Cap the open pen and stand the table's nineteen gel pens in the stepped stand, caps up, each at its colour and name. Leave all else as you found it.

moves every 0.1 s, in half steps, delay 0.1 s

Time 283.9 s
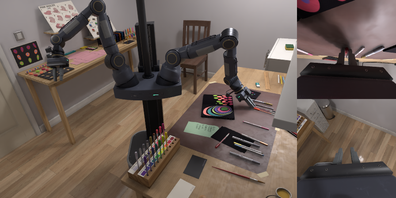C531 R358625524498580440400500503024e417543598 L651707538556571457562500579010e601593541

L500484500
L499470502
L499454502
L497458501
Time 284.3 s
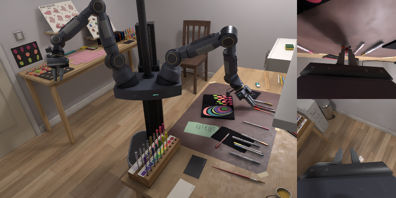C531 R358625524498580440400500503024e417543598 L652703538556571457562500579010e600590542

L497476501
L500494500
hold
L500498500
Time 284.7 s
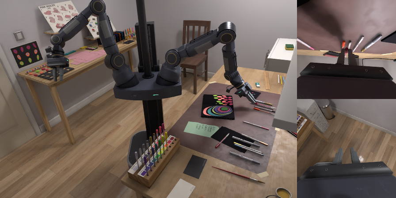C531 R358625524498580440400500503024e417543598 L651699538556571457562500579010e598585543

hold
L489486494502500501500
L472466484506498505500
L461444466509496509500
L459430449511494513500
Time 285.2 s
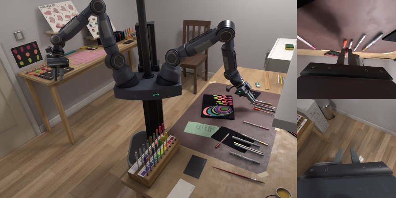C531 R358625524498580440400500503024e417543598 L649696536555572458561499579010e595580543

L461426437515494515500
L465428428517494515500
L469434421516492517500
L468438414515492519500
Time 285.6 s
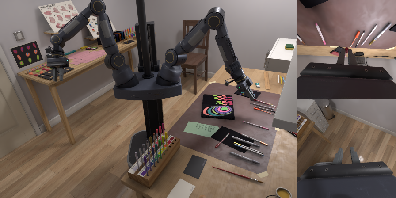C531 R358625524498580440400500503024e417543598 L641682524549581468558497581010e580563546

L466444413515492519500e492478541
L462448413514490521500e496492516
L452456410514490525500e500502491
L444462412515490528500
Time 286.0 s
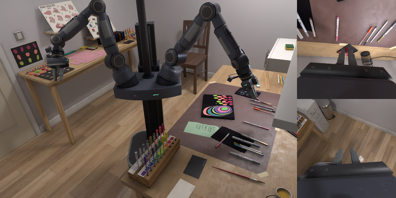C531 R358625524498580440400500503024e417543598 L634670505539590480553496585010e577557554

L433470416516492531500
L422476419515490532500
L415482429515490532500
L405486435516490535500
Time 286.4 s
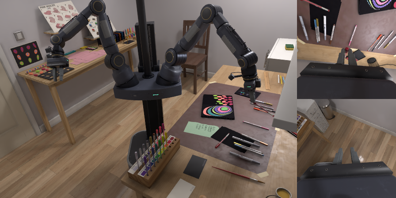C531 R358625524498580440400500503024e417542598 L621663487520598492548498588010e578560547

L401490447515490537500
L395490455515492537500
L393490463513492536500
L390490468513492536500
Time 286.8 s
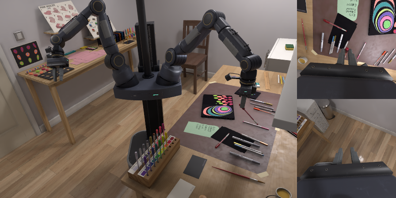C531 R358625524498580440400500503024e417542598 L603661475498600502542499591010e578566537

L390492473512492538500
L391492475512492538500
L391492480512494538500
L390490482512494538500
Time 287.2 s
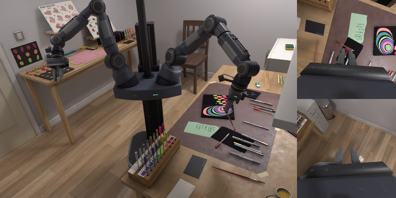C531 R358625524498580440400500503024e417542598 L578659468468594511536501593010e578571530

L393492481512494538500
L395496482512494538500
L397498481512494538500
L400500480512494538500
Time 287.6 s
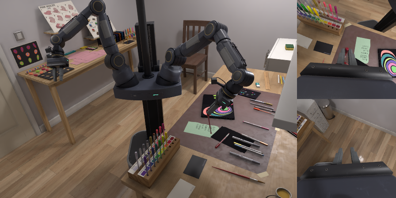C531 R358625524498580440400500503024e417542598 L555658463444581517532502595010e578578524

L403504479512494538500
L409508476512494538500
L419510474511496535500
L431512471510496532500
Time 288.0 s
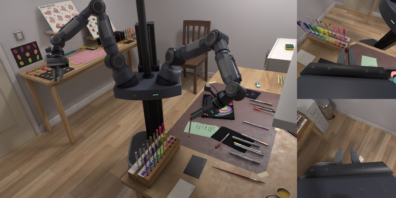C531 R358625524498580440400500503024e417542598 L535659458424561521528501596010e578588516

L448512473507496526500
L464512482505498516500
L479508489
L488504494501500503500
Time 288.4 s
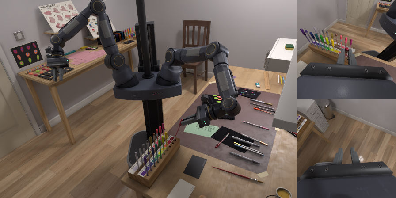C531 R358625524498580440400500503024e417542598 L523661453413545523526500597010e576600510

L493500496
hold
L499498502
hold
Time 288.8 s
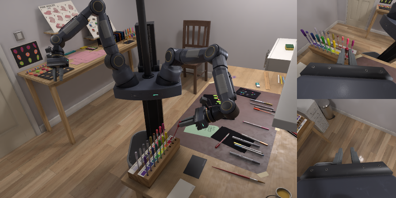C531 R358625524498580440400500503024e417542598 L522662451413543523526500597010e575602508

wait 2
L504502502
L506504501500498500500
L507506499
L507508499
L506508501
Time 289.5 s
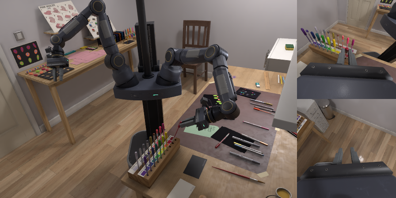C531 R358625524498580440400500503024e417542598 L522663451413543522525500597010e576602508

L506506501
L502504501499500497500
L496504503498500495500
L486502506496500487500
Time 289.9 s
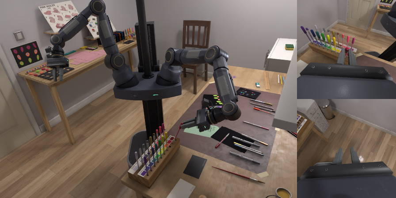C531 R358625524498580440400500503024e417542598 L524665451413543522525500597010e576604508

L478500507493500478500
L470498509492500471500
L468502510491500469500
L468508510491500470500
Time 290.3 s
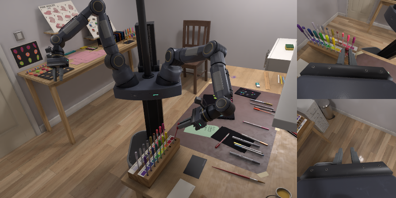C531 R358625524498580440400500503024e417542598 L519665452420556521525500597010e573596509

L472516510493500474500
L480518508496500482500e471478496
L489518503498500490500
L495514502
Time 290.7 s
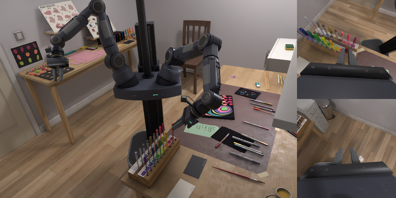C531 R358625524498580440400500503024e417542598 L514668454431570518525500597010e567587510

L499508502
hold
hold
L501500503500500500510
hold
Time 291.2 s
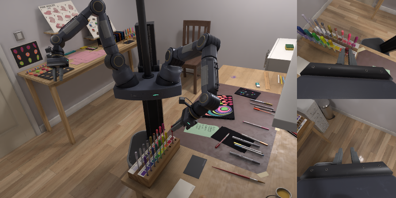C531 R358625524498580440400500503024e417543598 L513670453432572517525500597010e566587509

hold
hold
L513490500499502497500
L538472500501502494500
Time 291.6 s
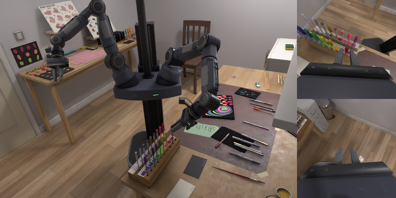C531 R358625524498580440400500503024e417543598 L513670454433572518525500597020e566588509

L569464506503504486500
L594470524503506477500
L604484543503510472500
L602500559504512471500
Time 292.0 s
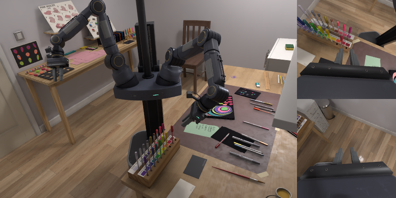C531 R358625524498580440400500503024e417543599 L528664456442579521528495596020e567583513

L602512568504514471500
L600516572502514470500
L600518572499514470500
L598516571499516472500
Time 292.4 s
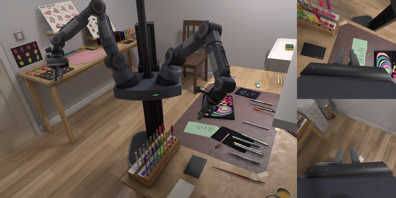C531 R358625524498580440400500503024e417543599 L550667470463589527535487593020e570575520

L598516571497516471500
L598516571494516472500
L597516570491518473500
L599516569489518474500
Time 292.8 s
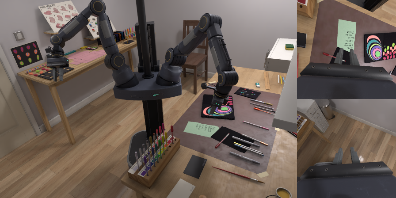C531 R358625524498580440400500503024e417543598 L568670483481594527541482589020e572568529

L596516567489518474500
L597516568484518474500
L594514567482516475500
L593514568479516476500
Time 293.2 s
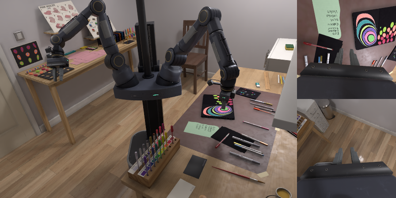C531 R358625524498580440400500503024e417543598 L591674499505598518550482584020e573561540

L593516568477516475500
L594520567475516474500
L593524564473514475500
L589526559472514476500
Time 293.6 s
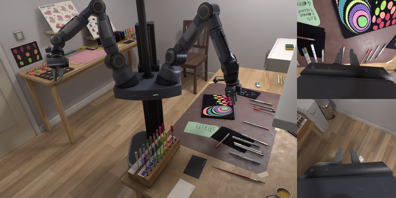C531 R358625524498580440400500503024e417543598 L611679513524597499557486581020e574557550

L583530557472512476500
L573532551473512479500e498528434
L568534547473510479500e510548415
L575534546472510476500e536570426
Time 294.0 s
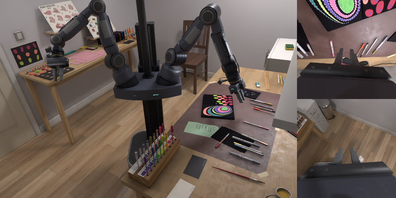C531 R358625524498580440400500503024e417543598 L627686525537590478563493578020e575559546

L579538548470510475500
L572540544469508477500
L563538539473506479500
L547532531481504485500
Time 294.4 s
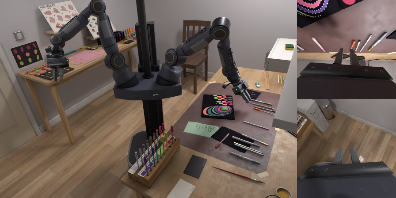C531 R358625524498580440400500503024e417543598 L642694534549576458566498575020e587576535

L530522520488502492500
L513512509
L504502502
hold
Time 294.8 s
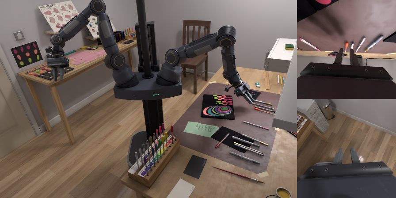C531 R358625524498580440400500503024e417543598 L648698538552571452568500574020e596588536

hold
L509502491500500500494
L518508482
L526514475
L524520476
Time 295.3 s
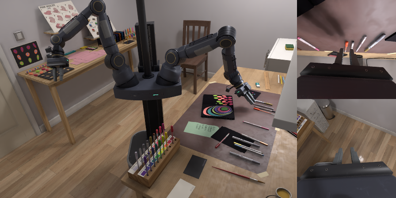C531 R358625524498580440400500503024e417543598 L650699536552571452568500574014e596589535

L515528483501502498500
L506530492
L503526499
L501518503
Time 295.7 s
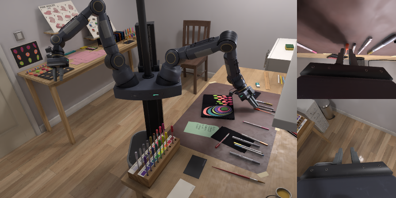C531 R358625524498580440400500503024e417543598 L653704532552571452568499573014e597594533

L499510502
hold
hold
L499498502500500500486
